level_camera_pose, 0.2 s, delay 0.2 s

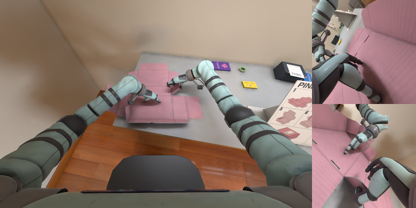R 106 539 450, -26 96 8, -97 -26 -1, 28, tips 13 11 91, 13 68 91, 5 36 63. L -25 573 370, 1 99 14, -100 1 2, 62, tips 13 11 103, 13 -90 103, 5 -36 63. Base. Head 0 52. Camera 583, 0 85 53, 100 0 0
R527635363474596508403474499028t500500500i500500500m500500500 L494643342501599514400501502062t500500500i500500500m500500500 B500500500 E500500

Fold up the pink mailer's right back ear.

R511633363474597503403474500028t500501500 L493646342502599514400501502047t506485503i501507503
